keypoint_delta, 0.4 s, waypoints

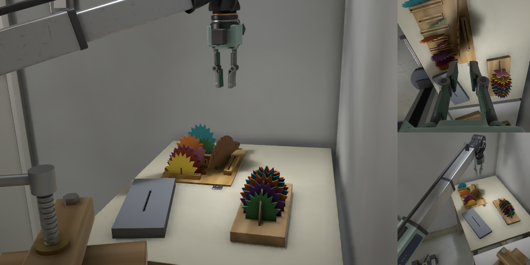R 60 174 1018, 0 100 -1, 91 0 -42, 20. Base. Camera 401, -1 28 96, 100 3 0

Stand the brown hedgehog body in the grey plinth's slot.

R492620521505501499496501500 B500500500
